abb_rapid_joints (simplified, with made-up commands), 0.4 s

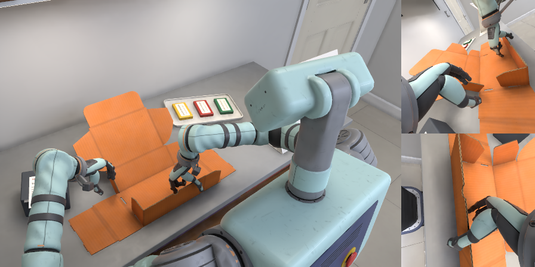R joints 59 35 -56 107 95 -114 72, 403 -69 833, -38 -31 -87, 67 56 -49, 50, tips 18 -7 102, 13 75 106, 6 37 62. L joints 44 43 -22 95 111 -89 2, 510 146 907, -13 -22 -97, -47 87 -14, 42, tips 13 -12 104, 18 -66 105, 3 -67 105. Torso joints 230. Base. Camera -118 450 1669, 54 -56 -63, -66 -75 10
T_ROB_R: MoveAbsJ [58.5,35.0,-56.5,107.5,95.2,-114.0,72.0], v10, fine, tool0;
T_ROB_R: g_MoveTo 50.1;
T_ROB_R: Set_thumb [17.8,-6.6,102.4];
T_ROB_R: Set_index [13.4,75.5,106.0];
T_ROB_R: Set_middle [5.6,36.7,62.0];
T_ROB_L: MoveAbsJ [43.9,42.7,-21.6,94.6,110.7,-88.6,2.4], v10, fine, tool0;
T_ROB_L: g_MoveTo 42.0;
T_ROB_L: Set_thumb [12.9,-12.0,104.2];
T_ROB_L: Set_index [17.7,-66.5,105.2];
T_ROB_L: Set_middle [3.4,-66.7,105.3];
Set_torso [229.7];
Set_base [0.0,0.0,0.0];

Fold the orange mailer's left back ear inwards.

T_ROB_R: MoveAbsJ [58.3,34.9,-56.7,106.9,95.0,-113.9,71.7], v10, fine, tool0;
T_ROB_R: g_MoveTo 55.2;
T_ROB_R: Set_thumb [16.9,-6.8,102.0];
T_ROB_R: Set_index [12.4,86.6,104.0];
T_ROB_R: Set_middle [5.6,36.7,62.1];
T_ROB_L: MoveAbsJ [53.0,39.0,-26.0,87.3,115.0,-97.6,-7.7], v100, fine, tool0;
T_ROB_L: g_MoveTo 42.1;
T_ROB_L: Set_thumb [13.1,-11.6,104.2];
T_ROB_L: Set_index [17.7,-66.9,105.1];
T_ROB_L: Set_middle [3.4,-66.7,105.4];
Set_base [-0.1,0.0,0.0];
